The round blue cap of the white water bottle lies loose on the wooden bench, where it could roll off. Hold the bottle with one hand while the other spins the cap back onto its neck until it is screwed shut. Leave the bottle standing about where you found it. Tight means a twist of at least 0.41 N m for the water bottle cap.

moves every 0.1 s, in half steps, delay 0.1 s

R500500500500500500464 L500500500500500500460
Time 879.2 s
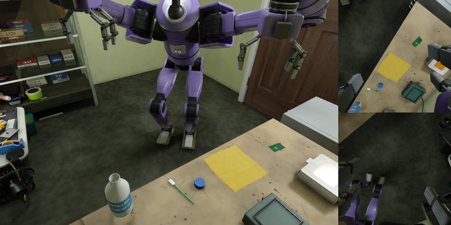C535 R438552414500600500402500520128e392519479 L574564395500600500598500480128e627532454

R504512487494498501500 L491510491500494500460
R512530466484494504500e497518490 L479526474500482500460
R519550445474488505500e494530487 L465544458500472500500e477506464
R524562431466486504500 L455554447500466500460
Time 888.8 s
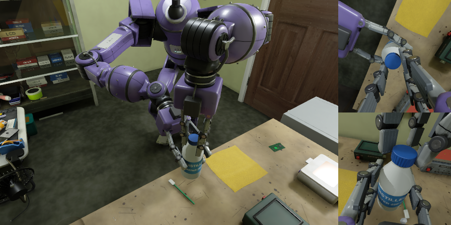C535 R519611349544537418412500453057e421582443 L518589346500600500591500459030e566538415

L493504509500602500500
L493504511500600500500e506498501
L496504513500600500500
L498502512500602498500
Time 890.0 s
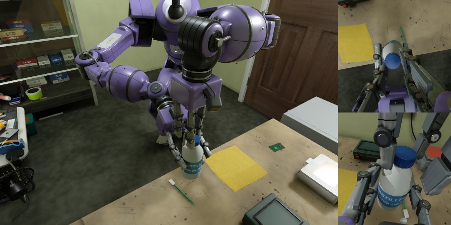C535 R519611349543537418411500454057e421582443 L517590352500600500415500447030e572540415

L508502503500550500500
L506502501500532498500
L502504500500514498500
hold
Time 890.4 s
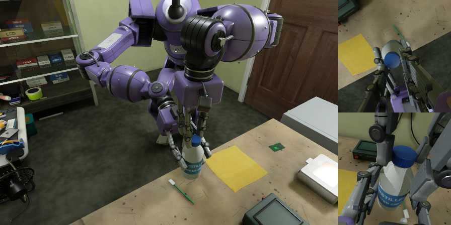C535 R519611348542537417411500455057e421582443 L518589353499600500404499472029e574540416

hold
L504502501500520498500
L506502501500536498500
L504502501500528498500
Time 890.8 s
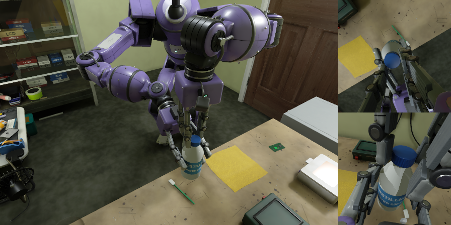C535 R519611348542537417411500455057e421582443 L518589353499600500402499480029e574540416

hold
hold
L502502500500506500524
hold
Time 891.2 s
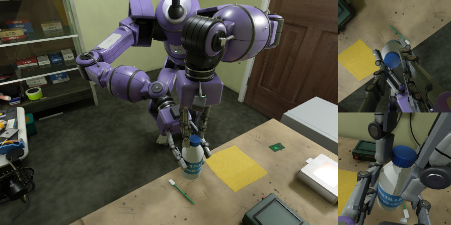C535 R519611348542537417411500455057e421582443 L518589353500600500401500487029e574540416

hold
hold
hold
hold
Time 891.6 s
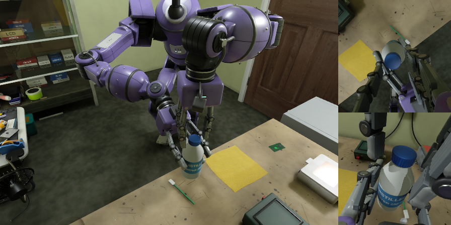C535 R519611349544537418412500453057e421581443 L519590353499600500401499489054e574541416

L500496500
L500474500
R496500499 L500450504
R474500489500504500500 L503436524
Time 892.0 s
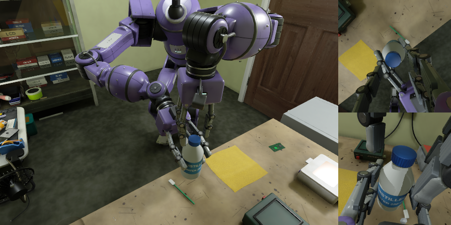C535 R519611348544537418412500453057e421582443 L519586353500600500401499489054e574540416

R449500476500506500500e490498503 L509438543e526466515
R427500465500508500500e471490514 L512450549
R414500458500510500500e469486514 L512466547
R408500455500512500500e471486514 L508486529
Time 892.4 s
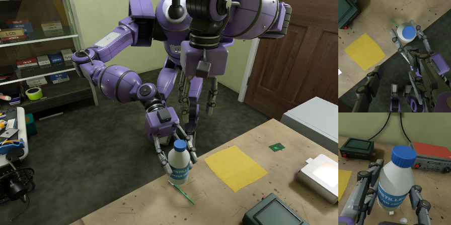C535 R507611343539537416409500458057e417581445 L521574362500600499401499489054e579534418

R408500455500512500500
R408500455500512500500 L500500500
R406500457500512500500
R408500457500512500500
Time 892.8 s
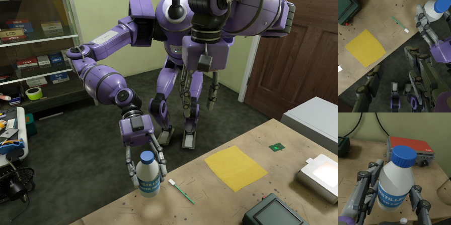C535 R487611333532538413406500466057e411578448 L521573364500600500401500489054e582533420

R412504458500512500500
R440530469500508500500
R466552484
R487548496
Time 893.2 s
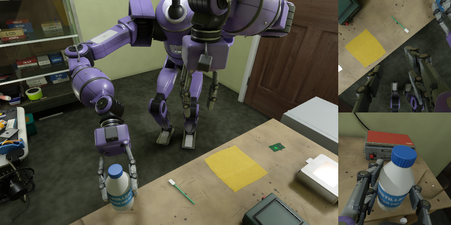C535 R471616325526538411404501472057e409577449 L521573364500600500401500489054e581533420

R498526500498502500500
hold
R500502502
R500502500
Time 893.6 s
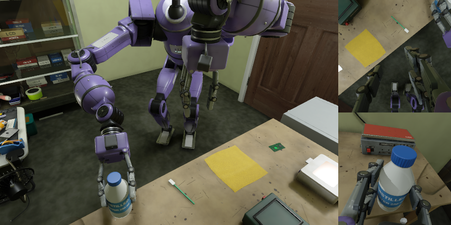C535 R470621325525537411404500473057e410583450 L521573364500600500401500489054e581533420

hold
R500502500502500500534
hold
hold
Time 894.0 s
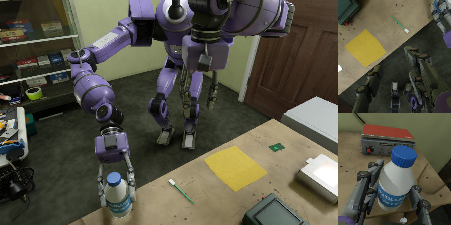C535 R470621324525537411404501473057e410582450 L521573364500600500401500489054e581533420

hold
hold
hold
R499498504
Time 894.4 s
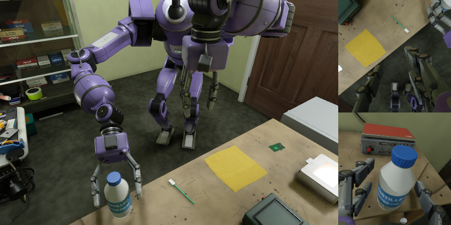C535 R470621325525538411404501473091e410582450 L521573364500600500401500489054e581533420

R493488527
R485478554
R475466578
R475462590
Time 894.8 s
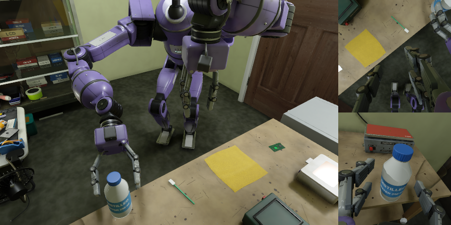C535 R468618333525538411404500473091e405581454 L521573364500600500401499489054e581533420

R478466581e440472554
R482474563
R490484533
hold
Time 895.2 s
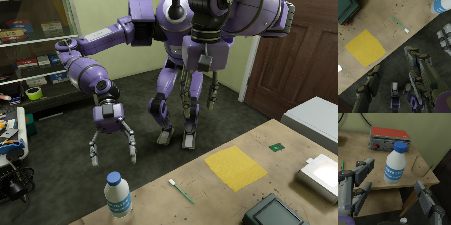C535 R463611349525537411404500473091e392577465 L521573364500600500401499489054e581533419

R500500500
hold
hold
hold
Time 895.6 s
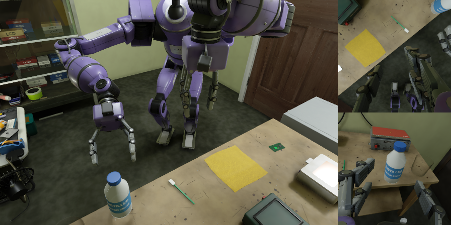C535 R463611349525538411404500473091e391576466 L521573364500600500401500489054e581533419

hold
hold
hold
hold
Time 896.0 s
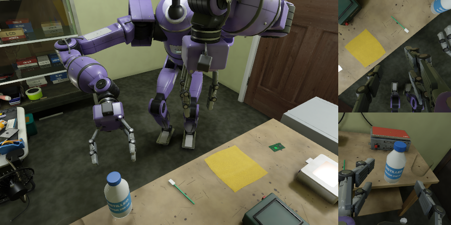C535 R463611349525538411404501473091e391576466 L521573364500600500401500489054e581533419

done
